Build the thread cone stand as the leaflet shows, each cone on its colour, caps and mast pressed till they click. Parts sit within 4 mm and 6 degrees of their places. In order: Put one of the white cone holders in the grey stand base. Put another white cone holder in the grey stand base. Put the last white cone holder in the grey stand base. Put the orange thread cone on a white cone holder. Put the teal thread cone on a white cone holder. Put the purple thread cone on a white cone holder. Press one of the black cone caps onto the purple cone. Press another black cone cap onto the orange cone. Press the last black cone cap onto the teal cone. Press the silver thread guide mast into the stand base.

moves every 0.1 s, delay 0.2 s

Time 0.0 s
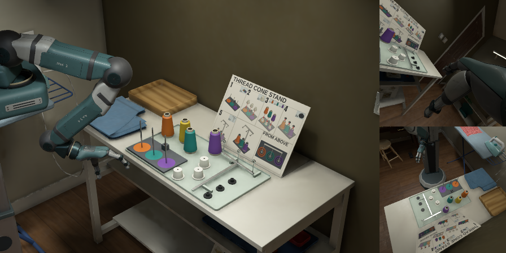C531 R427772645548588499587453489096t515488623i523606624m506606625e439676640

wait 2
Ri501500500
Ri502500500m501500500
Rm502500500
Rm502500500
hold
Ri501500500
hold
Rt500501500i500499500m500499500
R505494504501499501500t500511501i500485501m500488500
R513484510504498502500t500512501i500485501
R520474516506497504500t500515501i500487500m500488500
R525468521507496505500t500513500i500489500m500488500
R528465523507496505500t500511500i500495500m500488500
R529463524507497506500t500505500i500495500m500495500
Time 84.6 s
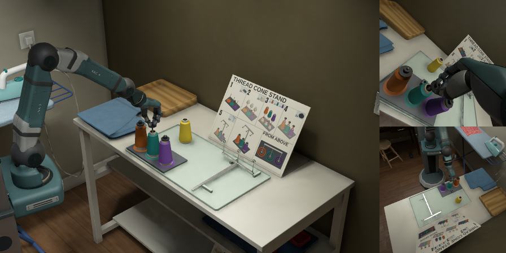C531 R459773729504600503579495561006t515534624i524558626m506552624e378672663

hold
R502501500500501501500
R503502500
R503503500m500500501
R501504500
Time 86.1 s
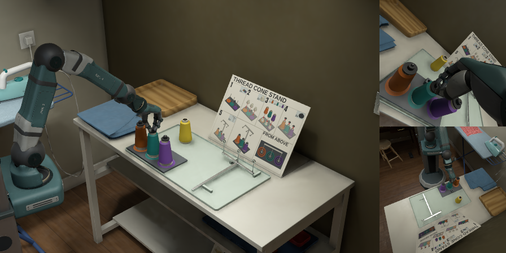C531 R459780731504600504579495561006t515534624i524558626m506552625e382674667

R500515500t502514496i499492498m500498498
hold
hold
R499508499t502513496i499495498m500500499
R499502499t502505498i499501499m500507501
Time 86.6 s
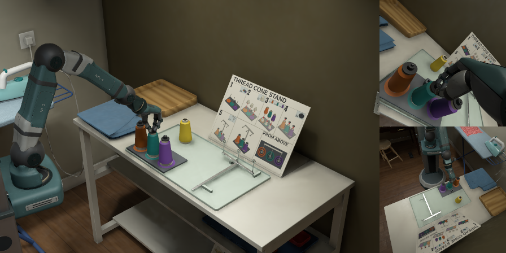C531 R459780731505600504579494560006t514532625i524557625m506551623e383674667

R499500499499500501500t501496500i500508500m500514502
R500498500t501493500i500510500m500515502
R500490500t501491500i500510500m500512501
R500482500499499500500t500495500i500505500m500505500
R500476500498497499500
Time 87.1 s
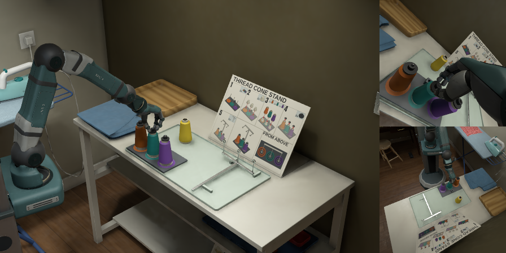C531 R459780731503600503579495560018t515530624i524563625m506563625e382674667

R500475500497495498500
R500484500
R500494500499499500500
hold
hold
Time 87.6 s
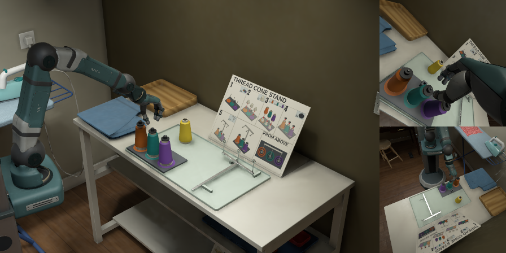C531 R459770731505600500576496564028t515525624i524568625m506568625e378672663

R500500500
B502500494
B505500483
B509500469
B513500458
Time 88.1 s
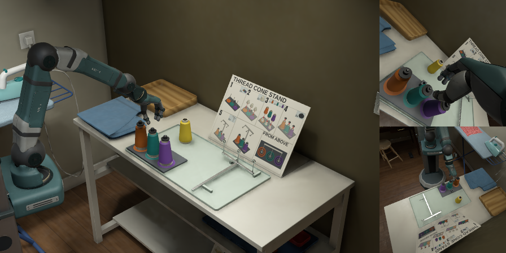C531 R460770730505600500577496564028t515525624i524568625m506568625e378672663

R501500499 B516499448
B518499439
B520499431
B523498426
B524498422
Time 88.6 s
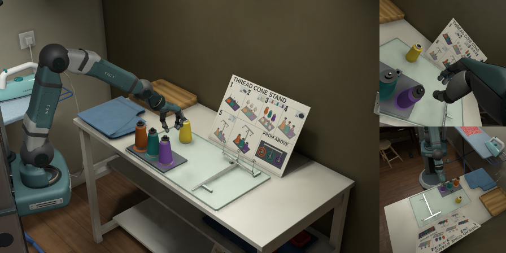C531 R482770710505600499587496549028t515525624i524568625m506568625e388672660

R501501499 B524498421
R500500499 B523498422
B523498424
B522498429
B520499436
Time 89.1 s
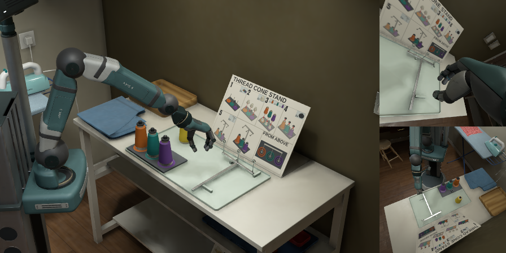C531 R508770671504600498598497521028t515525624i524568625m506568625e403672651

B517499444
B514499453
B511499464
R499500500 B508499476
R499500501 B504500488
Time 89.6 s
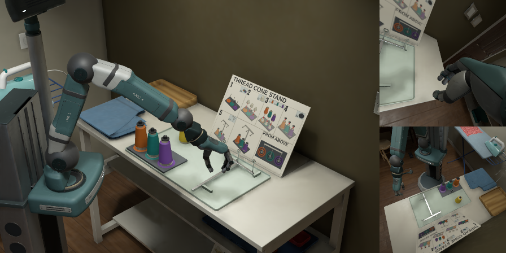C531 R520770639503600497600497500028t515525624i524568625m506568625e413672640

R500499501
R500499501
hold
hold
hold
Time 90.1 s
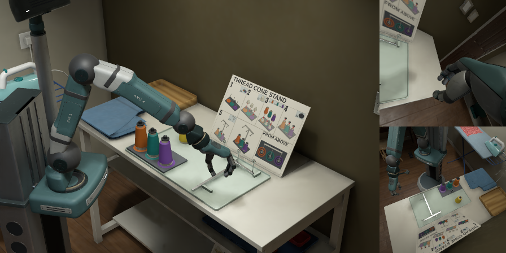C531 R521770635503600497600496497028t515525624i524568625m506568625e415672638

R505503514499496500500
R511506530499492500500
R515508542498489500500
R517508547497487500500
R518509550497486500500
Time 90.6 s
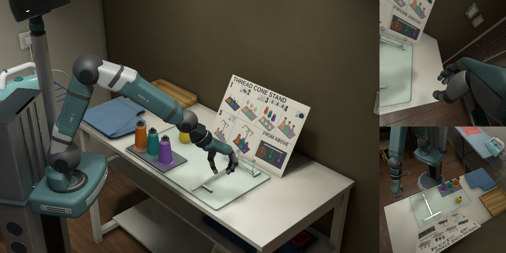C531 R524771642504600496600497505028t515525624i524568625m506568625e418673639

R518510552498487500500
R518510553498488500500
R517509552498488500500
R517509552498488500500
R517509552498488499500
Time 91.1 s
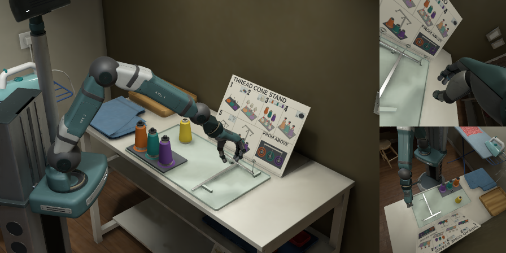C531 R534776668504600492596498529028t515525624i524568625m506568625e429678646

R517509551498489499500
R517510551498489499500
R517512550498490499500
R515516546498491499500
R511520534499493499500
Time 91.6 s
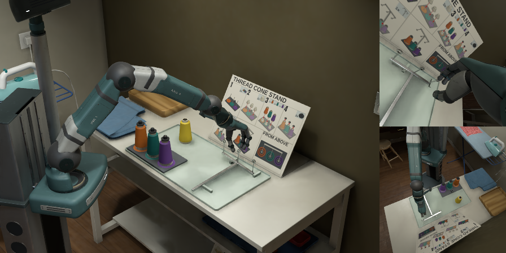C531 R544782694507599488588500548028t515525624i524568625m506568625e441688657

R506521521499496499500
R502514509
hold
hold
R500499501
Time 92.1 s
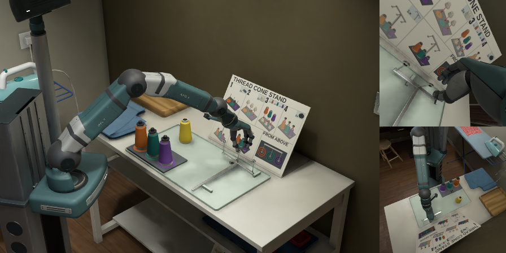C531 R548790707508599487583500556028t515525624i524568625m506568625e449698665

R500500501500500500500
R500501500
R500508499
R501517499
R501527500
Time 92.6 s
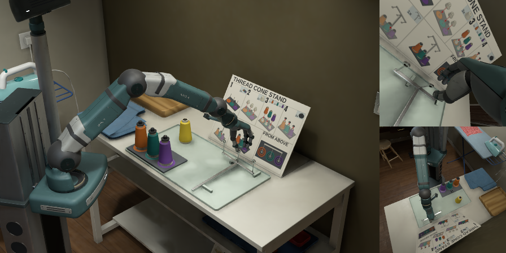C531 R548790707509599487583500556028t515525624i524568625m506568625e449698665

R500531500
R499531500
R500528500
R500523500
R500517499
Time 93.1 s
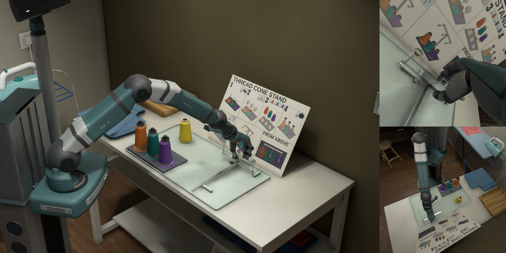C531 R548803707508599487583500556028t515525624i524568625m506568625e453703666

R500509499
hold
hold
hold
Rt501511501i498494501m498493501
Rt501512500m498491499
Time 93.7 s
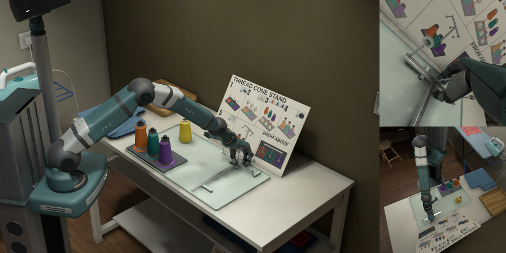C531 R548811707509599487583500556028t515525624i524568625m506568625e455707667

Rt502513499i498493500m498491499
Rt501510498i499489498m500489497
Rt501511498i499489497m500490497
Rt502517496i499490497m501489496
Rt502520494i499488496
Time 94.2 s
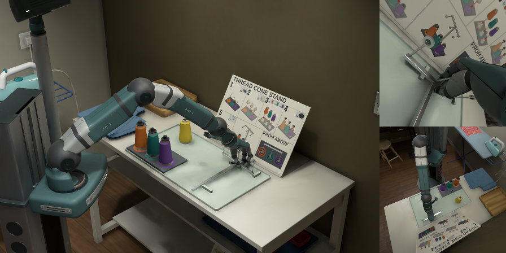C531 R548811707509599487583500556008t516536624i522560626m504559625e455707667

Rt502522492i499488495
Rt501523492i499486494
Rt501524491
hold
hold
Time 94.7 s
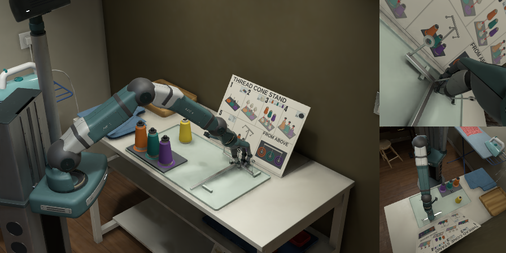C531 R548811707509599487583500556005t516537625i522556625m505558625e455707667

R500491500
R500480500501500499500
R501468500502501496500
R502460501504501494500
R503455502506502490500
R503454502507502487500
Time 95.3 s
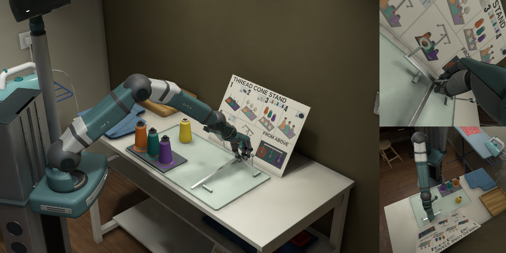C531 R548803707511599488583497555005t516537626i522556625m505557625e453703666

R501455502508502486500
R499459502509502486500
R498462504509501485500
R498464505509501485500
R497466506509501486500
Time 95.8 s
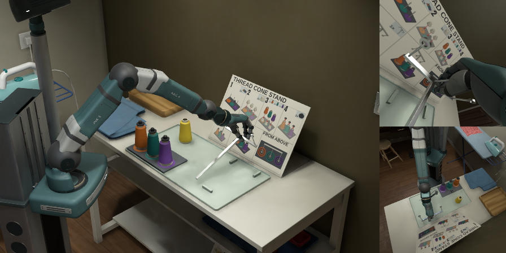C531 R550778709536593502581468550005t516537626i522556625m505557625e442691662

R497468506509500486500
R496470507509500486500
R495472507510500486500
R494473507510499485500
R493476506510499486500
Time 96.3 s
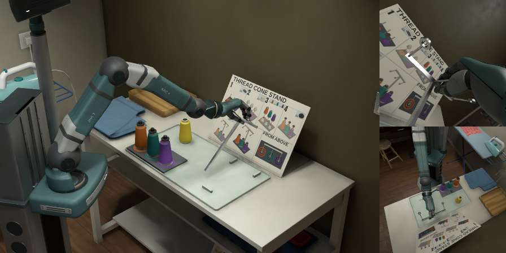C531 R549760713559579517569440542005t516537626i522556625m505557625e435684660

R492478506510499486500
R492480506510499486500
R492482506510499486500
R491484505510498486500
R490487505510498486500
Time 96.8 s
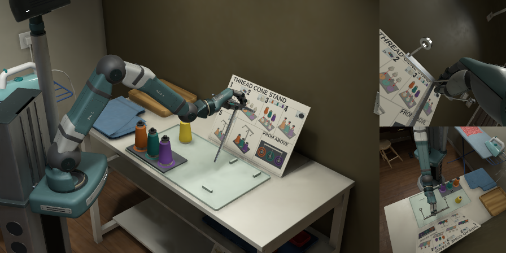C531 R546747716577557530549418529005t516537626i522556625m505557625e433683660

R491488505510498486500
R491491505510498486500
R490494504511498486500
R490497503510498487500
R492498502508498489500
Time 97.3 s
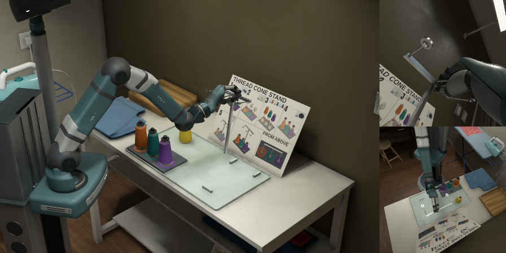C531 R541740719586529541525404514005t516537626i522556625m505557625e436686663

R494499502507498491500
R496500502505499493500
R498500501503499496500
hold
hold
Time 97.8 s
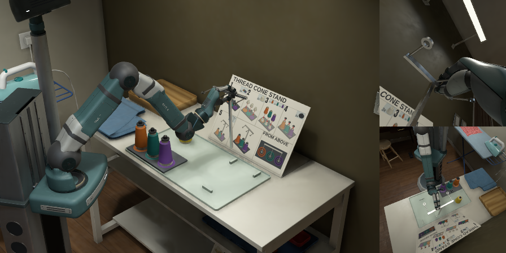C531 R538738721588508546508400502005t516537626i522556625m505557625e442692667

hold
hold
B494500500
B482500500
B469500500
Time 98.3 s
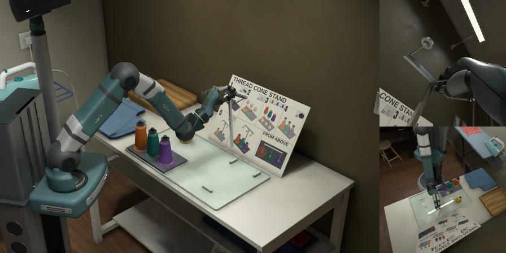C531 R538738721588508547508400502005t516537626i522556625m505557625e442693668

B457500500
B448500500
B441500499
B437500499
B434500499
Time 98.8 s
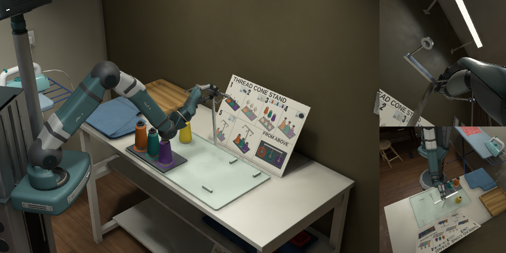C531 R518738725588508547508400502005t516537626i522556625m505557625e425693672

B435500499
B438500499
B444500500
B452500500
B463500500
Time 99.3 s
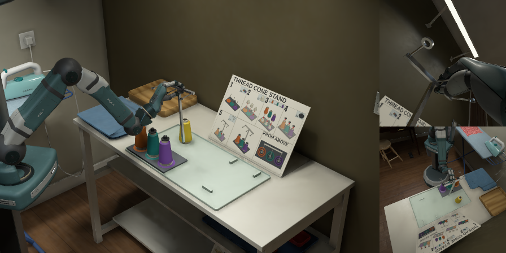C531 R485738733588508546508400502005t516537626i522556625m505557625e393693680

B475500499
B488500500
hold
hold
hold
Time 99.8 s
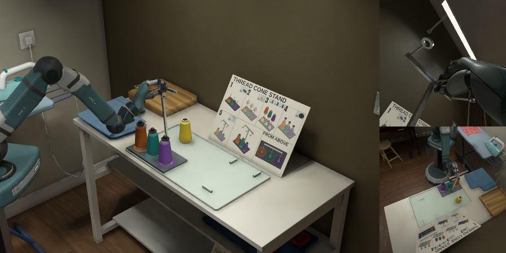C531 R471738736588508546508400502005t516537626i522556625m505557625e376693684

hold
R499503502500500501500
R499506504499499502500
R499508506499499502500
R498507505499499502500
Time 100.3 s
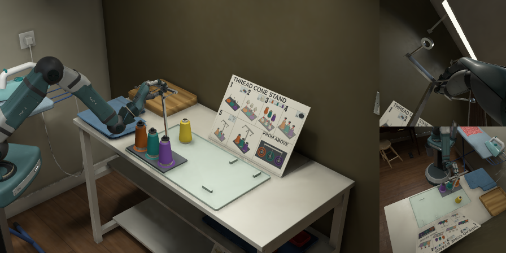C531 R472739737588509547509400502005t516537626i522556625m505557625e376693684

R499506504500499502500
R499504503500499502500
R499503502
hold
hold
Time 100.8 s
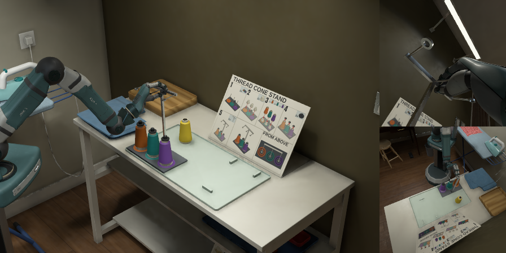C531 R471743739587512548512401503005t516537626i522556625m505557625e376694685

hold
hold
R501499500
R502500499
hold
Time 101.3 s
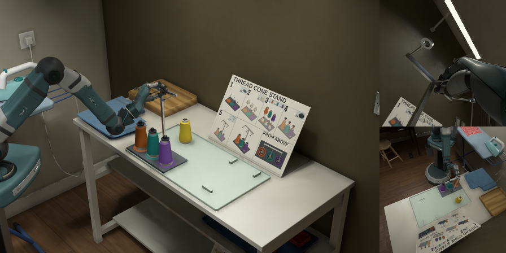C531 R471743740587512548512401503005t516537626i522556625m505557625e376694685

R501501499
hold
R500502500
R500503500
R500504500
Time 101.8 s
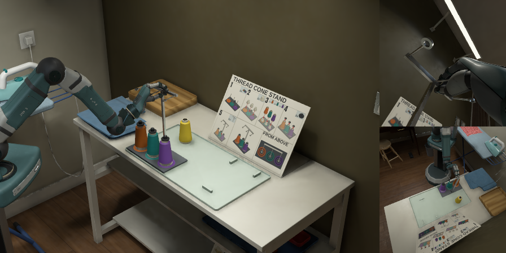C531 R471743739587512548512401503005t516537626i522556625m505557625e377694685

R500504499
R500504499
hold
hold
hold
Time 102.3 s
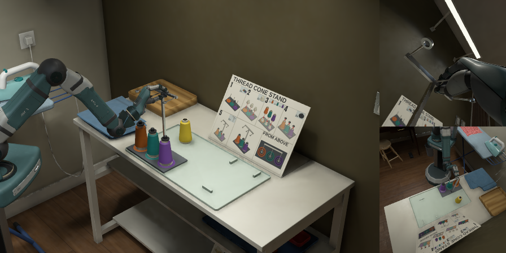C531 R472745739587512548512401503005t516537626i522556625m505557625e378696686

hold
R501505498499501499500
R501510495499502499500
R502512493499502499500
R501511494499502499500
R501507496
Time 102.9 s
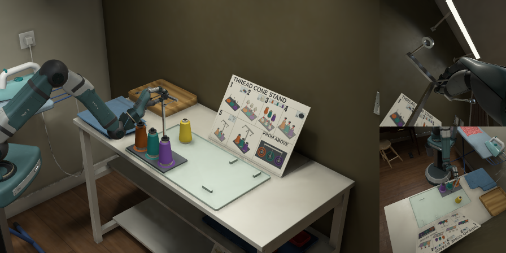C531 R472747738588512547511401504005t516537626i522556625m505557625e379697686

R500503499499501500500
hold
R500500500
Rt496491500i500502500m500499500
Rt497490500i500503500m500499500
Rt498492499i500504500
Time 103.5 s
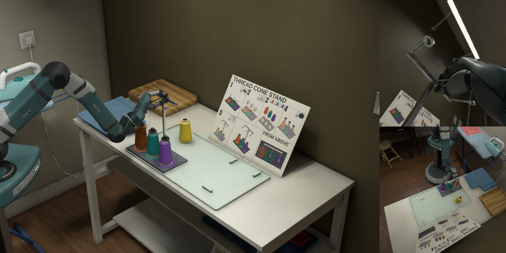C531 R472750737589512545511401505005t516537626i522556625m505557625e380699686

R500501500500500500500t499489499m500499499
Rt498490500i500499500
Rt498493500m500498498
Rm500496498
Rm500495498
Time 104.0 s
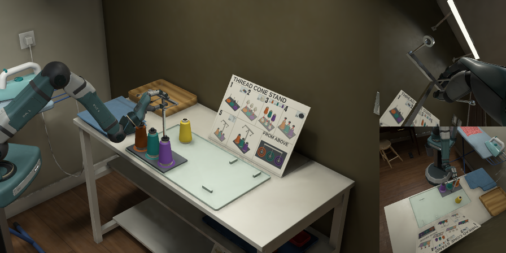C531 R472750736589512545511401505021t513523625i522560625m505558625e380699686

Ri500498500m500495498
Rm500494498
Ri500497499m500494498
R500501500i500497499m501494499
Rm501495499
R500502500
R500506500i499499499m500497498
R500511500i499500499m499497497
R500514500m498497496
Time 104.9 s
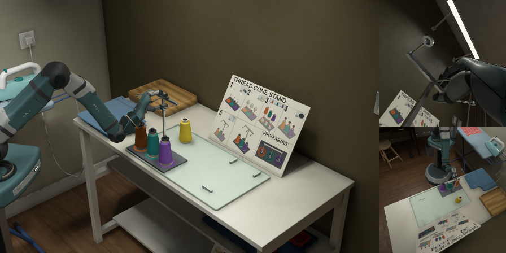C531 R472750736589512545510401505021t512521625i522557625m506556626e380699686

R501516501i499495498m498492494
R502516501i499489497m500486493
R502517501i499486497m501481492
R501517501m502480492
R502518501
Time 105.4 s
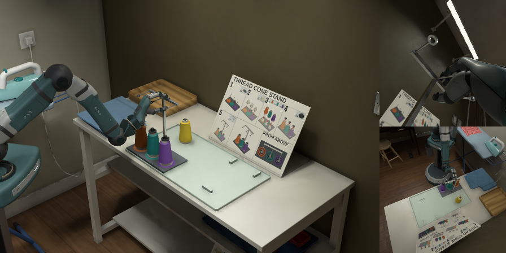C531 R472753736589510545509400505031t512520625i522566627m503566627e383701687

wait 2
R503516501
hold
R503515501i500486496m502482493
R503509501i500495499m501494498
R503501501t500499500i500501500m500501500
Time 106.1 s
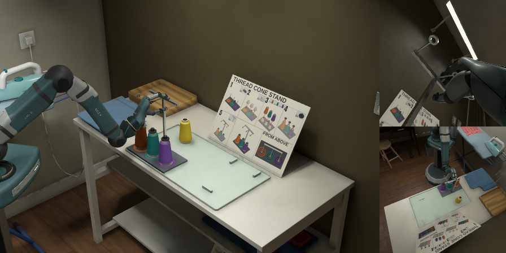C531 R472754736589508545507400504034t512520625i522569628m502569628e383703688

R503494501t500496500i499502500m499502500
R502488501t500494500i499504500m499504500
R500489500t502488500i500515498m501514498
Rt502495500i501511498m503510498
Rt502499499i502506498m503506498
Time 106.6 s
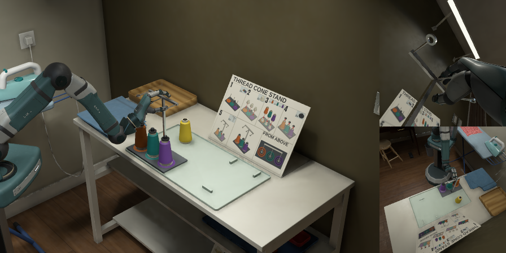C531 R472751737589512545510401505042t512516625i521573628m502573628e381700686

Rt502502499i502499499m503500499
hold
hold
B499500500
Rm500499500 B491500500
R500500500 B477500500
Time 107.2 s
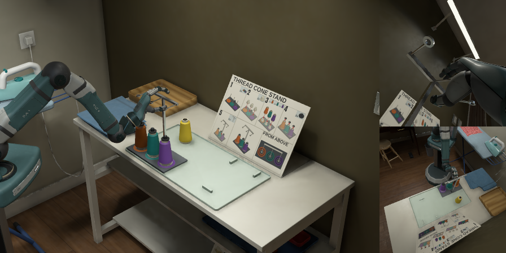C531 R472751737589512545511401505053t515513624i524581625m506581626e381699686

B462500500
B450500500
B444500500
B444500500
B450500500
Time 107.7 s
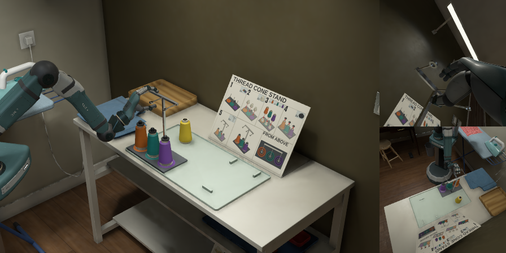C531 R459751740589512545511401505053t515513624i524581625m506580626e367699690

B461500500
B477500500
hold
hold
hold
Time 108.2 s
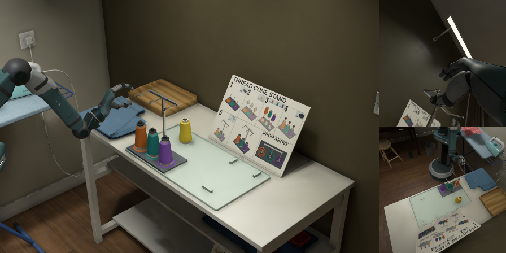C531 R436750746589512545510401505053t515513624i524581625m506580626e344699695

hold
hold
hold
R490500495t500497500i500503500m500504500
R480500489t500489500i500511500m500512500
